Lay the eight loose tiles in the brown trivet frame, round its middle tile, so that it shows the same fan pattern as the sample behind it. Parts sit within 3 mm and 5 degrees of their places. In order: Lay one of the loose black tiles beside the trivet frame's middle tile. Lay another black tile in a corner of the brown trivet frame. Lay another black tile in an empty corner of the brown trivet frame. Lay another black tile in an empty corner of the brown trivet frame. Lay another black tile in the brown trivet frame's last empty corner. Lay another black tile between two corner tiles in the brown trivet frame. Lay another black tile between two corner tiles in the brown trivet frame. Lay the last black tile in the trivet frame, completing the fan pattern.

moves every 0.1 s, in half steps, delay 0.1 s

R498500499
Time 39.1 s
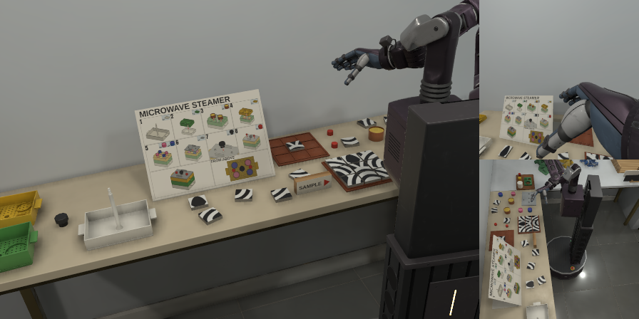C531 R559614548419558499485480597081t513490603i518589604m503590605r489590602l476588586e657579552

Rm500499500
Ri498500500m500484499r500491501l500498501
Ri496500500m500463488r500464495l502480506
Ri496500500m501453468r502446473l505455497
Ri497500500m502464463r502456456l506448473
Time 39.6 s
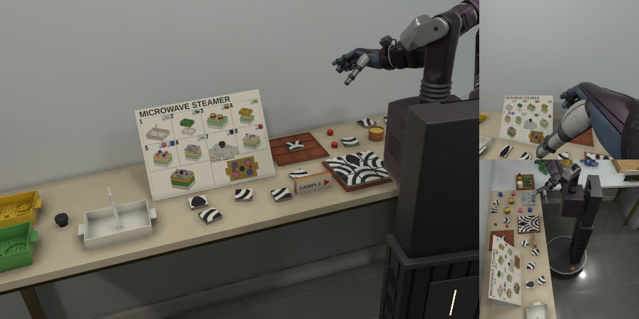C531 R559614548419558499485480597073t513490603i515589604m503563600r489566602l477576590e657579552

Rm502483472l504466460
hold
Rm500498494l500500487
Rm500500496r500500498l501500498
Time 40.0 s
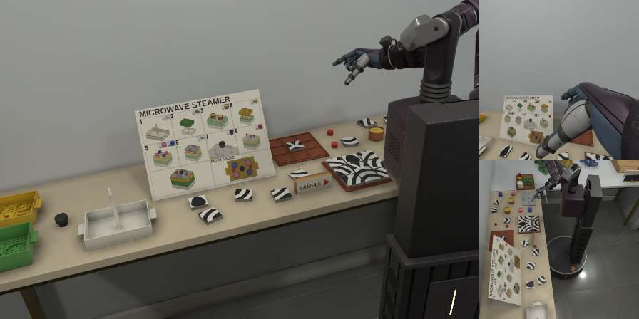C531 R559614548419558499485480597060t513489603i513589604m505536566r491533560l482532553e657579552

Rr500500498l500500498 B500501502
B500502507
Rr500500498l500500499 B500504514
Rl500500499 B501506522
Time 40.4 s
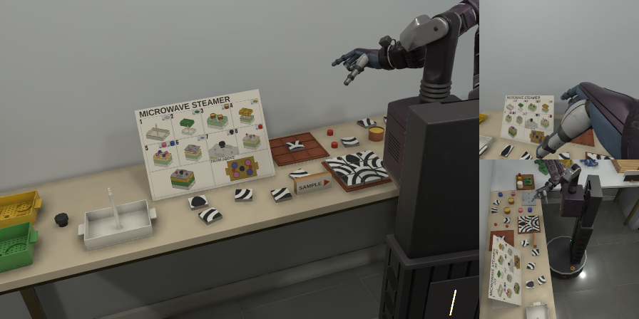C531 R558614547419558498484480597061t513489603i513589604m505537562r491533558l482532551e656579553

B501509529
Rr500500499 B501511536
B501513543
Rr500501499 B501515549
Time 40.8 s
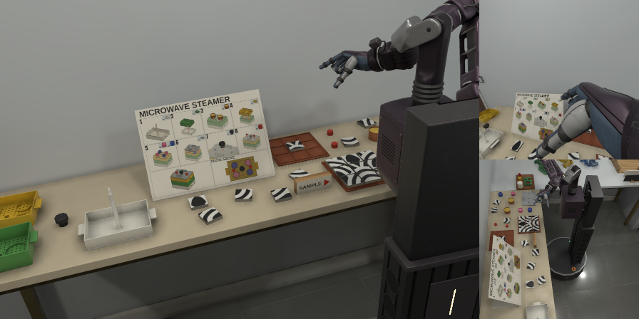C531 R548614543419558491476480595061t513489603i513589604m505537562r491533556l482532550e647579557

B501517555
B501519561
B501520567
B501522571
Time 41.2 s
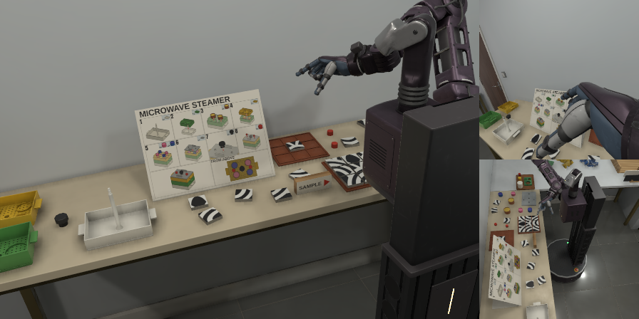C531 R532614533421558478461480590061t513489603i513589604m505537562r491534556l482532550e629579562

B501523574
B501524579
B501525583
B501526585
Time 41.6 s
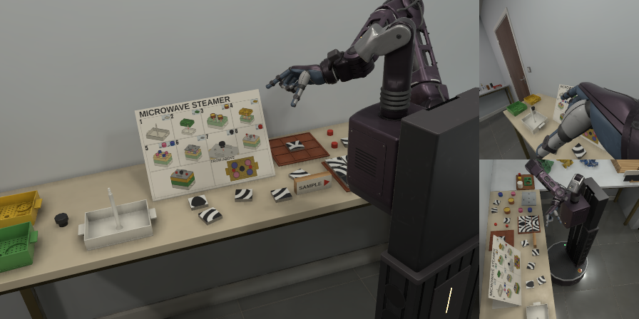C531 R513614515428558462442480579061t513489603i513589604m505537562r491534556l482532550e602579565

B501527587
B500527588
B500527589
B501527588
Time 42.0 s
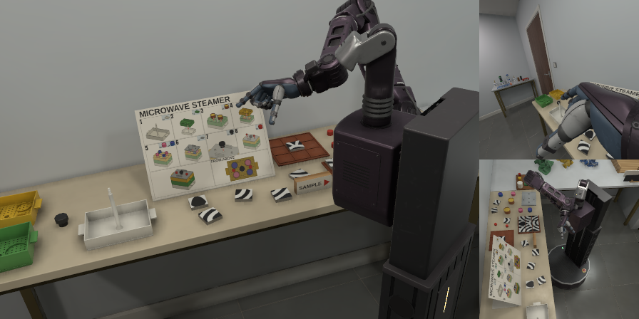C531 R496614490440558445424480562061t513489603i513589604m505537562r491534556l482532550e570579561

B501527589
B501526587
B501526586
B501525583
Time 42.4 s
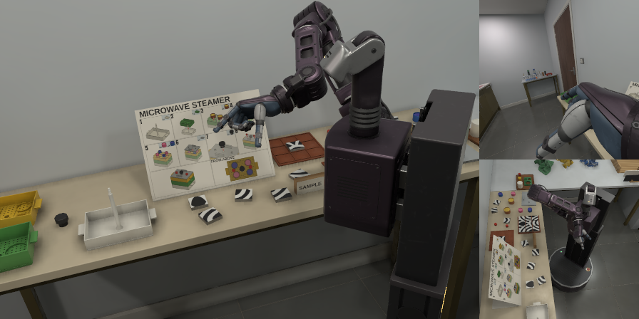C531 R487614462456558432411480541061t513489603i513589604m505537562r491534556l482532550e541579549

B501525581
B501524577
B501523573
B501521569
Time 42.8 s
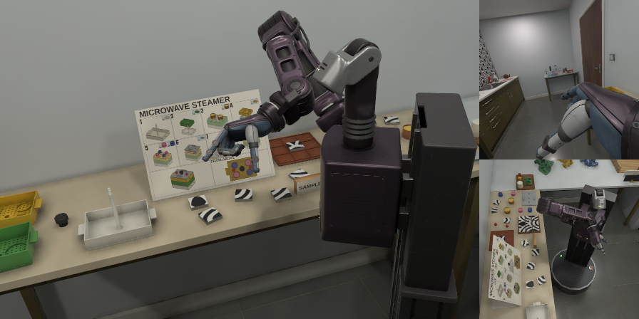C531 R484614435472558423404480520061t513489603i513589604m505537562r491534556l482532550e517579531

B501519564
B501517558
B501515552
R501500498 B501514545
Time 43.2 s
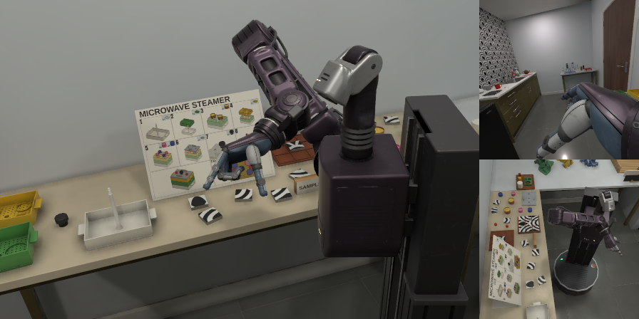C531 R487614414486558420402480502061t513489603i513589604m505537562r491534556l482532550e501579514

B501512539
B500510532
B500508525
B500505517
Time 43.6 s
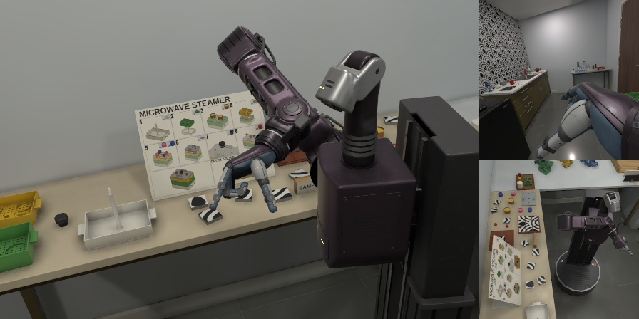C531 R490614402495558419402480492061t513489603i513589604m505537562r491534556l482532550e493579502

B501503510
hold
hold
hold
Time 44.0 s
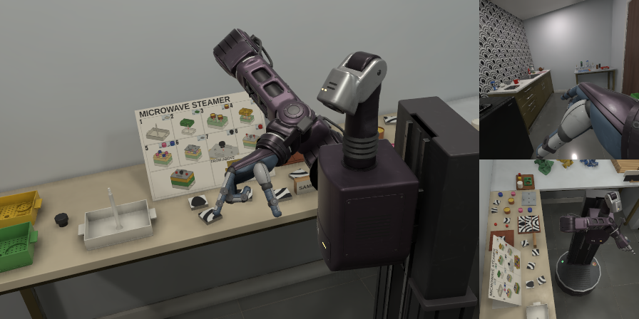C531 R491614399497558419403480489061t513489603i513589604m505537562r491534556l482532550e491579498

hold
hold
hold
R480506510500504490500t500505501i500496501
R457512526499508477500
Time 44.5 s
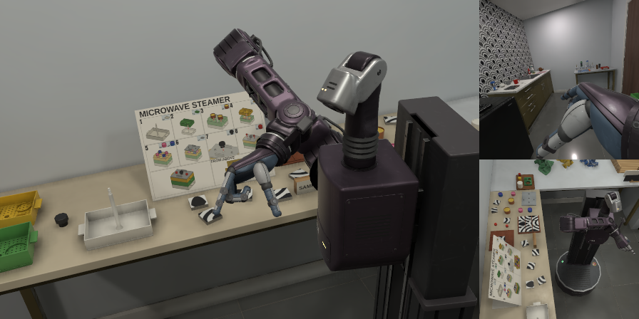C531 R491614399497558419403480489061t513489603i513589604m505537562r491534556l482532550e491579498

R432520547498510464500t500506501i500494501
R420528561496510453500t500507502i500493502
R416540573492510445500t500520502i500480502m500500498r500500498l501501498e486582598
R421546576487510442500t500507501i500493501m500500499r500500499l501500500e497586596
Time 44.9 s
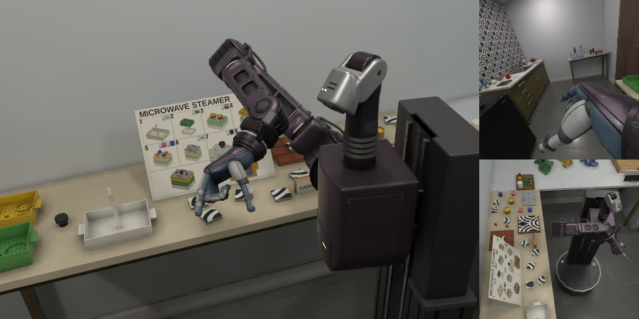C531 R480618408505557418400503496051t513496605i513582606m505537562r491534556l482532550e486589510

R430550578482510443500t501519500i501481500m500500498r500500498l500501499
R440552577478510445500t501529495i502472495m500500497r500500498l500500498
R451554576474510447500t500497499i500502499m500500501r500500501l500500501
R461552573471510447500t499480499i499521499
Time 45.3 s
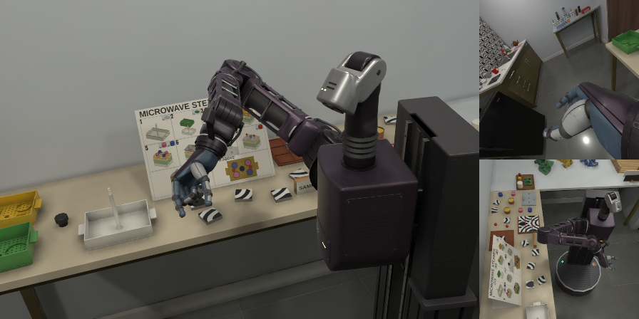C531 R465627423520541411409542499018t513518606i514559607m505537560r491534554l482533548e487608529

R470546570467512450500m500500502
R476540564465514453500m500500501
R481534560464516454500t500495499m500500501
R485528558461518455500
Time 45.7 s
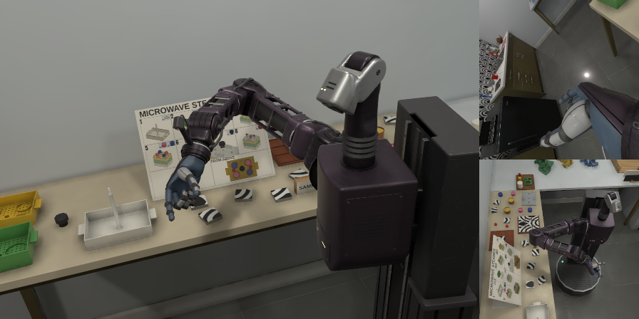C531 R458636438522512403429570493046t512499605i513579606m505537562r492534555l482533550e495625542

R488522555460520459500
R489518553460522459500
R488512551460524459500
R486508547459526461500
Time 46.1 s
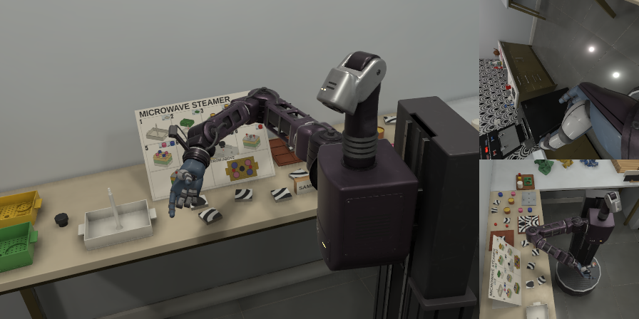C531 R455640450507479402451585479048t513498605i513580606m505537562r492534555l482533550e506635550

R485506546461526462500
R486504544462528460500
R484504543463528459500
R484504540463528459500
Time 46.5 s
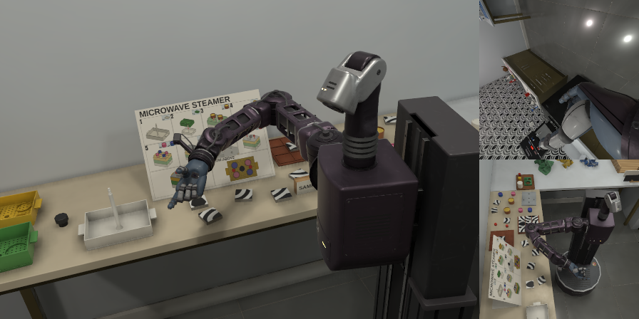C531 R450640460480455413470587462048t513498605i513580606m505537562r492534555l482533550e516639553

R481506540465528460500
R479510539467530457500
R480516538470530456500
R480520538469530454500
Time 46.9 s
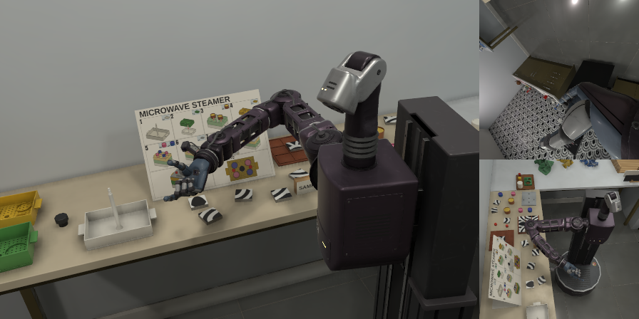C531 R446642470449446433485582445048t513498605i513580606m505537562r492534555l482533550e522640555

R482526539472530453500
R483530537473528451500
R486538537475528453500
R489544536478528452500
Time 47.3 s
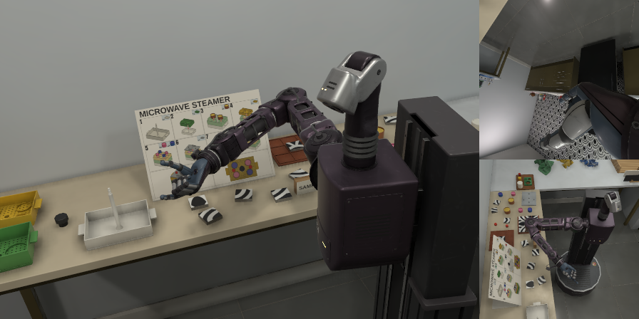C531 R441647479421457456498573432048t513498605i513580606m505537562r492534555l482533550e527639556

R492548539482526453500
R497552539483526451500e514496500
R503556541486524448500
R506560543487524446500
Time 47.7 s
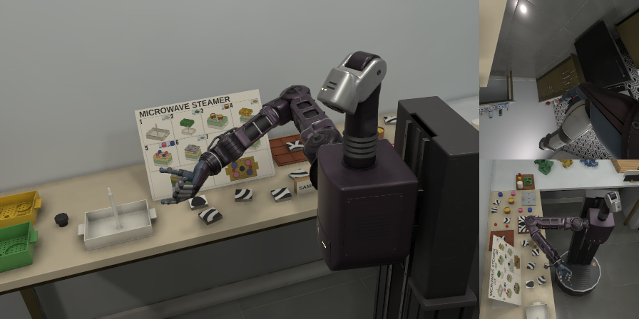C531 R439658488404482478507561421048t513498605i513580606m505537562r492534555l482533550e529638556

R511564550488526445500
R516566553490526446500
R526568560491526444500
R532568565491526444500
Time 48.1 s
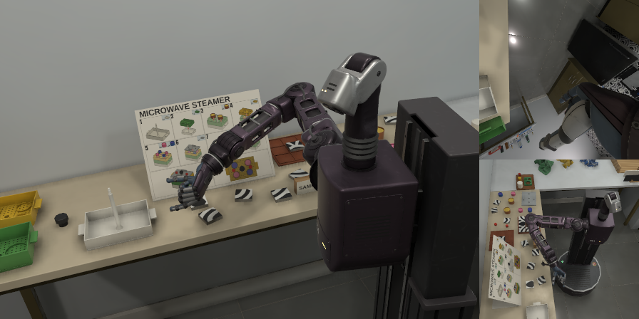C531 R441672499402518495513550415048t513498605i513580606m505537562r492534555l482533550e533635557

R539566572489526443500e529494504
R546562580488526445500e535508503
R556556587487526446500e539506501
R565554591484526447500
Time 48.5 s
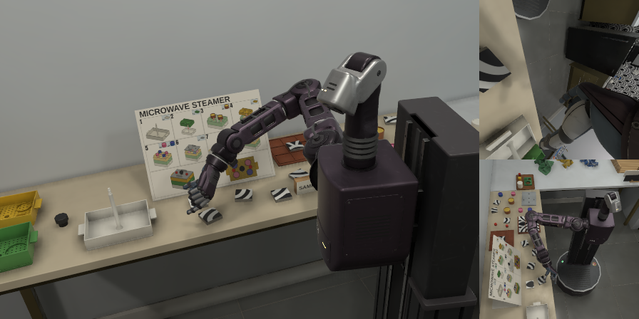C531 R449686514416554509515538409048t513498605i513580606m505537562r492534555l482533550e538634557

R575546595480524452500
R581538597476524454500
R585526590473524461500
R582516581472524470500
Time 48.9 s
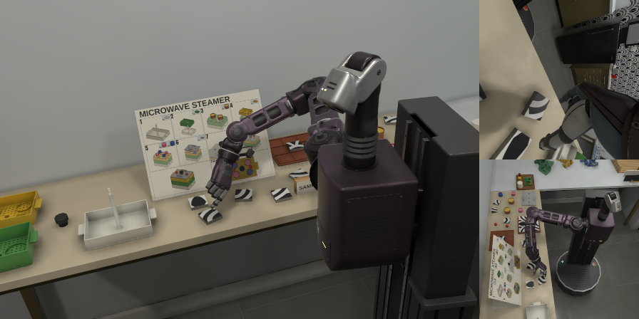C531 R464697534441580512509521403048t513498605i513580606m505537562r492534555l482533550e547633556

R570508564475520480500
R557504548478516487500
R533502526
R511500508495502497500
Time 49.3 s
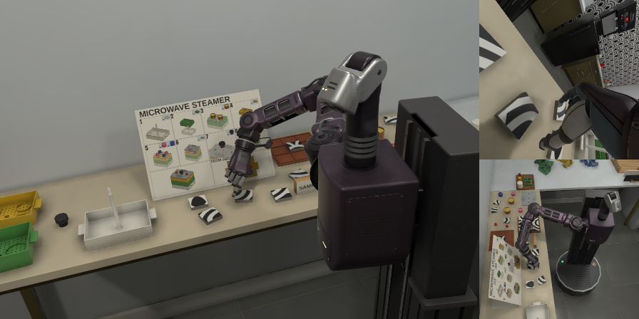C531 R480699548456590503497502400048t513498605i513580606m505537562r492534555l482533550e555631555

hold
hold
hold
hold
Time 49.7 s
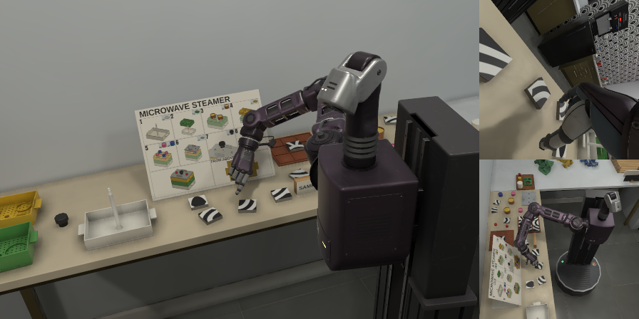C531 R481700549457590501496499400048t513498605i513580606m505537562r492534555l482533550e555631555

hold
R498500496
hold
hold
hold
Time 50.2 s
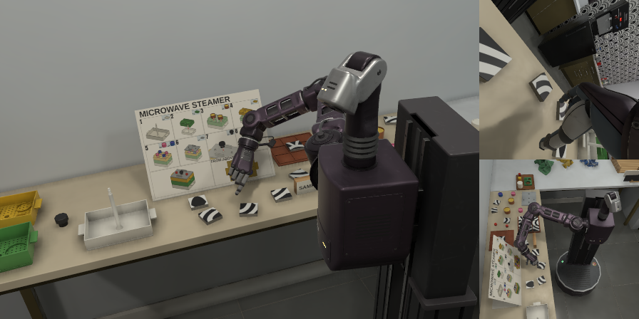C531 R481700549457590501496500400048t513498605i513580606m505537562r492534555l482533550e555631555

R506496482500502500500
R511494464501504498500
R521496443501504498500
R523500433501504498500
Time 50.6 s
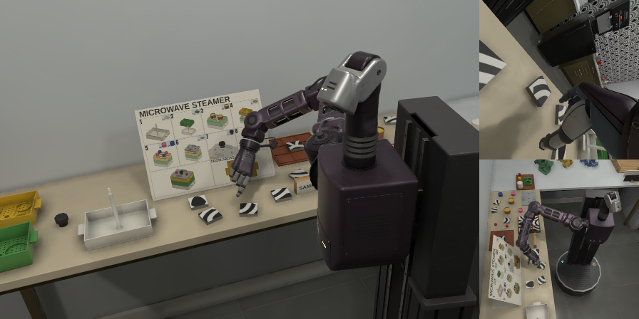C531 R483699545458591502495500400048t513498605i513580606m505537562r492534555l482533550e557630554

R521504436500504500500
R517508448498504499500
R509506470
R504502488
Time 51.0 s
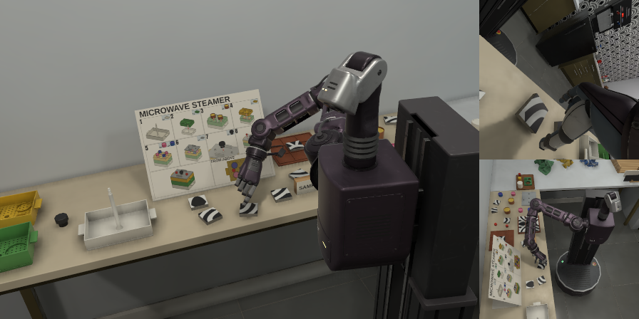C531 R487700533458591503492500400048t513498605i513580606m505537562r492534555l482533550e561627553

hold
hold
hold
R503514500
R506528499
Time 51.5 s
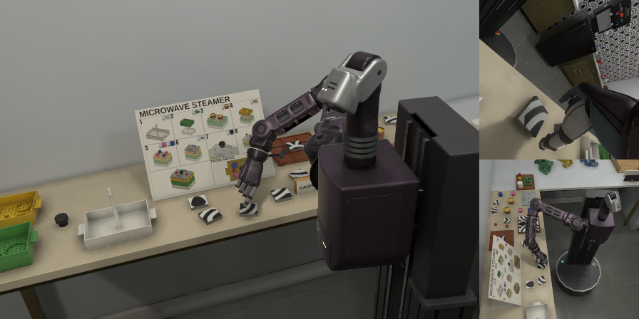C531 R487700533458591503492500400048t513498605i513580606m505537562r492534555l482533550e562627553

R507538497
R507538497
R504534498
R501526498t500504500i500497500
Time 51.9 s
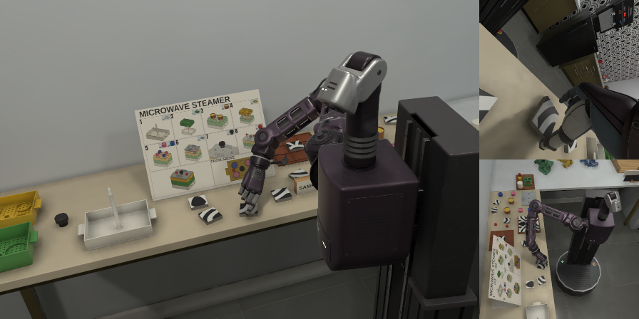C531 R489708533458591503492500400048t513498605i513580606m505537562r492534555l482533550e561629553

R498518499
R498512499i500497500
Rt500503500i500497500
Rt500503500i500497500
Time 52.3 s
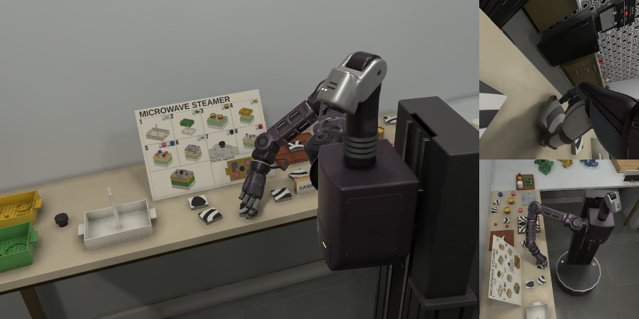C531 R489712533458591503492500400042t513502605i513577606m505537562r492534555l482533550e559631554

Rt500503500i500497500
Rt500503500i500497500
Rt500503500i500497500
Rt500503500i500497500
Rt500498500i500497500
Rt500499500i500501500
Rt500505500i500496500m500500499r500500499l500500499
Rt500511500i500491500m500500497r500500497l500500498
Rt501512499i501489499l501500498
R500496497m500500497l501500498
